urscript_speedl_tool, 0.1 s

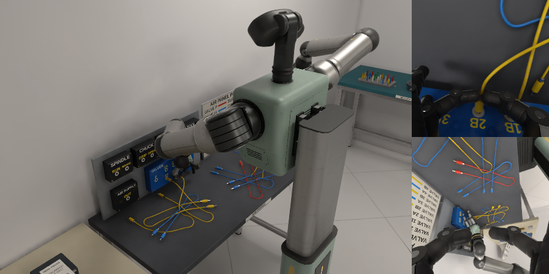R 337 731 1670, -50 82 -28, 49 0 -87, 20, tips 0 -20 129, 23 99 132, 0 18 131, -23 103 129. L -142 1018 1497, -17 97 16, -59 3 -80, 1, tips 0 11 129, 23 -77 145, 0 -8 132, -23 -77 145. Base. Camera 1077, -1 47 88, 100 2 0

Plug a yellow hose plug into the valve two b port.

speedl(in_tool([0.000, 0.000, 0.000, 0.00, 0.00, 0.00]), a=5) # right
rq_move(214) # right
set_thumb([0.000, 0.000, 0.000]) # right
set_index([0.000, 0.000, 0.000]) # right
set_middle([0.000, 0.000, 0.000]) # right
set_ring([0.000, 0.000, 0.000]) # right
speedl(in_tool([-0.002, 0.000, -0.007, 0.00, 0.00, 0.00]), a=5) # left
rq_move(255) # left
set_thumb([0.000, 0.000, 0.000]) # left
set_index([0.000, 0.000, 0.000]) # left
set_middle([0.000, 0.000, 0.000]) # left
set_ring([0.000, 0.000, 0.000]) # left
set_base([0.003, -0.001, 0.00])
